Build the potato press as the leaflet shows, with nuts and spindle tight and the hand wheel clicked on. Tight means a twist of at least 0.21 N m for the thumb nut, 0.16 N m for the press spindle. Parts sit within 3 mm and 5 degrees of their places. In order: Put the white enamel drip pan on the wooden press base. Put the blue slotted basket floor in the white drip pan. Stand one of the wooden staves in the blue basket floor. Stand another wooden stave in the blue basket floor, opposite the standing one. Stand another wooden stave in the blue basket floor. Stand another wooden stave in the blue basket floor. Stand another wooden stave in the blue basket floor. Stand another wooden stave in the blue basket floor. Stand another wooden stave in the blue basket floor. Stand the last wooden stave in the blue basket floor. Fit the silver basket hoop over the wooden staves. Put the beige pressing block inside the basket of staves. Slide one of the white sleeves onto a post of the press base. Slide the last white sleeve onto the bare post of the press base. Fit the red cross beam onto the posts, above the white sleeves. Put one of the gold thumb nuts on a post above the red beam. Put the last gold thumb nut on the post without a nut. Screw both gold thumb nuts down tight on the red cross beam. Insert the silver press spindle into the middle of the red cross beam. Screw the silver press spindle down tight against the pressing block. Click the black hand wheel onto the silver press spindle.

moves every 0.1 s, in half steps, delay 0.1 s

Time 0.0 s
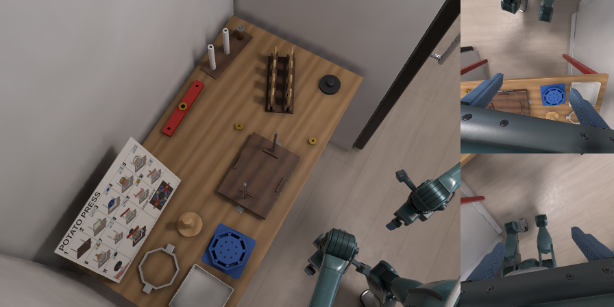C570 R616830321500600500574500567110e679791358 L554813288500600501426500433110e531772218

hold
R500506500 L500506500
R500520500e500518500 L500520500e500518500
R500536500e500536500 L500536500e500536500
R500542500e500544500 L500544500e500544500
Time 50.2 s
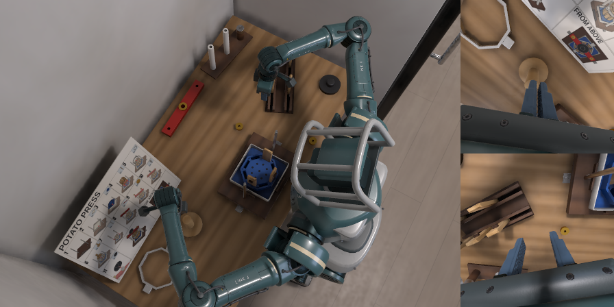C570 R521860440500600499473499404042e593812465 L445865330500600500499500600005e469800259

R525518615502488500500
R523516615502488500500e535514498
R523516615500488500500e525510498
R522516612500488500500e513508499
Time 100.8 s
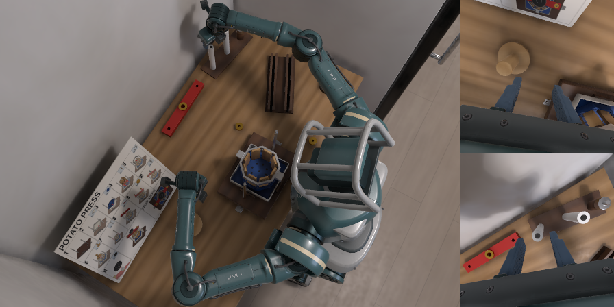C570 R472856489483597519575500566042e552813454 L459867340500600500548500588052e462812267

L463530440e521512449
L477528466e512506474
L491514487e504504491
Le500502500
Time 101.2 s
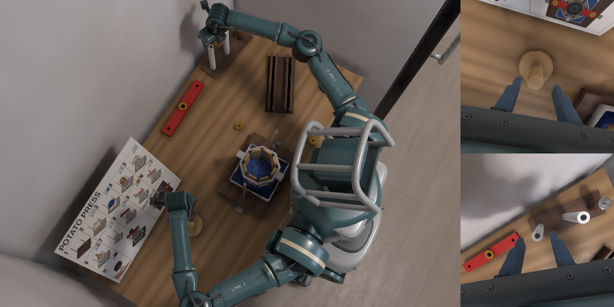C570 R472856489483597519575500566042e552813454 L451873329500600501547499588052e466816255

hold
L500500500
L500504500
L502514499
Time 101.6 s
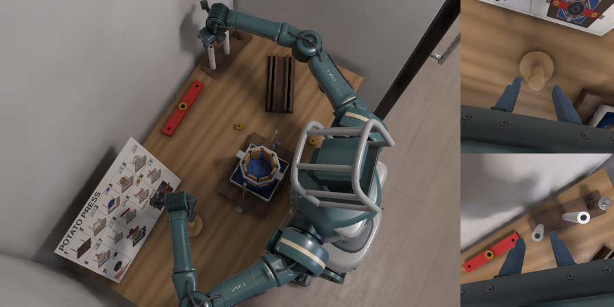C570 R472856489483597519575500566042e552813454 L451873329500600500547500588052e466816255

L503524497500498502500
L501530496
L500532498
L500534500
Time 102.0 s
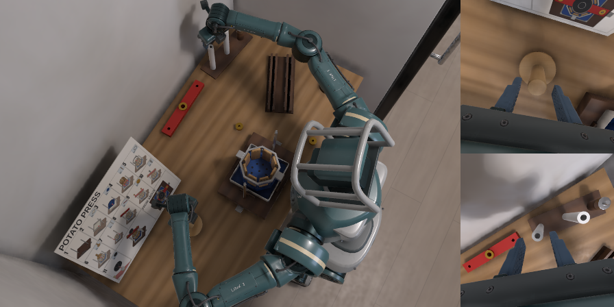C570 R472856489483597519575500566042e552813454 L452878328499600500546500589052e466818254

L502528500
L500514500
L500504500502500500494
hold
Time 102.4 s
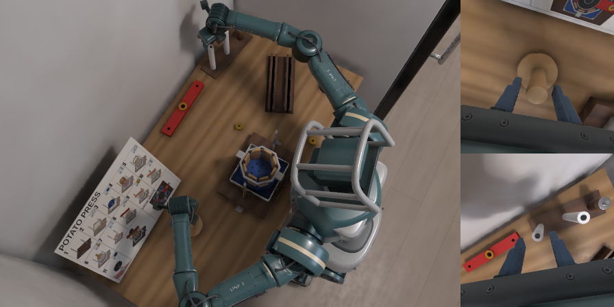C570 R472856489483597519575500566042e552813454 L452883328499600500546500589052e466820255

L500498500500500500494
L500498500500500500494
L500500500500500500494
L500500500500500500494
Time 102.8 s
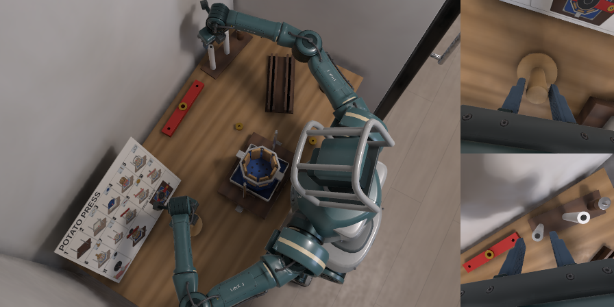C570 R472856489483597519575500566042e552813454 L452883328499600501546500589037e466820254

L500500500500500500494
L500500500500500500494
L500500500500500500494
hold
L500492500500500500494
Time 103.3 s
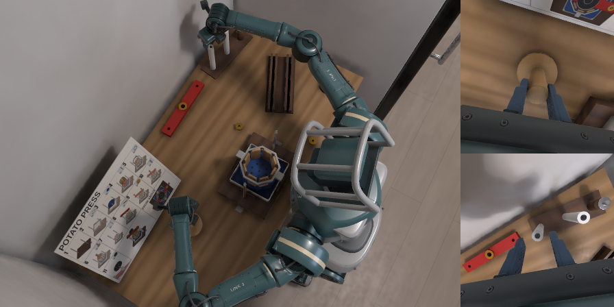C570 R472856489483597519575500566042e552813454 L452883328499600501546500589031e466820254

L501474502
L511456515500504500500
L533446541500512500500
L553442562500518500500
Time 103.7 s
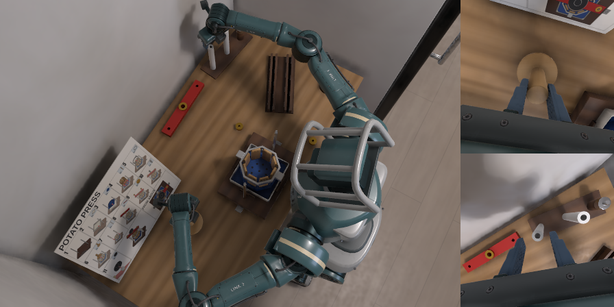C570 R472856489483597519575500566042e552813454 L454876330499600501548500587031e466819255

L561440572498520500500e480460567
L562440575500520498500e484456574
L562440575500520498500
L562440575500520500500
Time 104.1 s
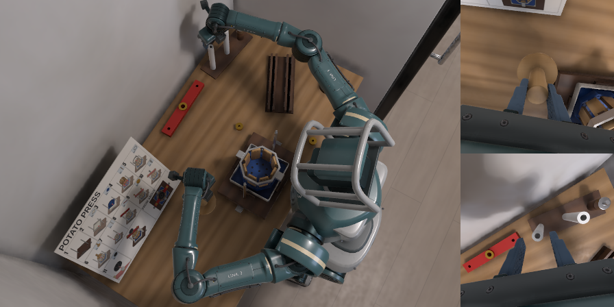C570 R472856489483597519575500566042e552813454 L467863346500600500561500579031e462810269

L562438575500520500500
L564438575500520498500
L564440573500520498500
L566440568502520500500
